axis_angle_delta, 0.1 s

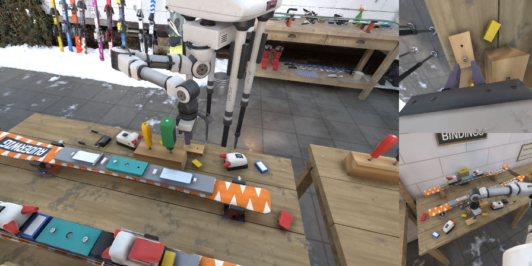R 574 193 68, 0 1 -100, 92 40 0, 25. Base. Camera 1003 531 604, -61 -41 -67, -58 82 3

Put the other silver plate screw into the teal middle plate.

position: 0.0 -0.1 -1.0; rotation: -0.34 0.94 0.00 0.6
base: 0.0 0.0 0.0
